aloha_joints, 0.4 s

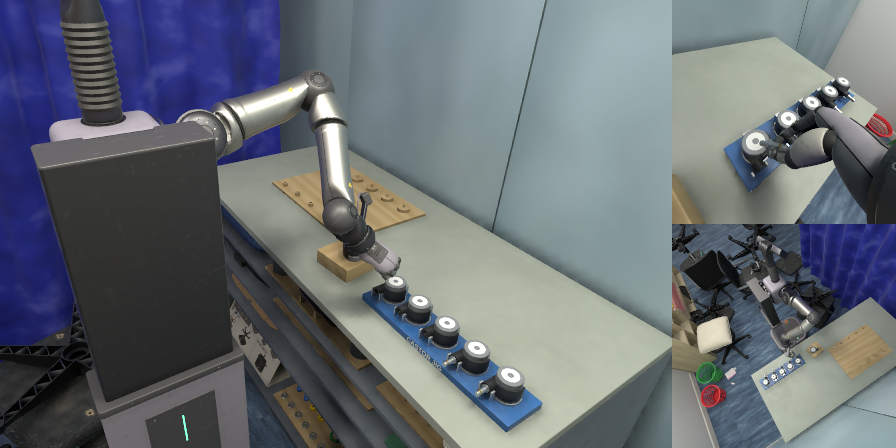R joints 149 73 -112 126 -37 62 121, -146 -486 125, 38 -42 -83, -90 -39 -22, 1, tips 13 30 105, 13 48 106, 6 38 54, -9 35 48. Torso joints 800. Base. Camera -814 129 763, 70 -50 -51, -56 -83 4
[2.605, 1.266, -1.955, 2.198, -0.646, 1.090, 2.117, 0.01, 0.013, 0.030, 0.105, 0.013, 0.048, 0.106, 0.006, 0.038, 0.054, -0.009, 0.035, 0.048, 0.800, 0.000, 0.000, 0.000]

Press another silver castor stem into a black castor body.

[2.572, 1.659, -2.039, 2.014, -0.409, 1.326, 2.461, 0.00, 0.013, 0.039, 0.102, 0.014, 0.040, 0.103, 0.006, 0.038, 0.054, -0.009, 0.035, 0.048, 0.800, 0.000, 0.000, 0.000]
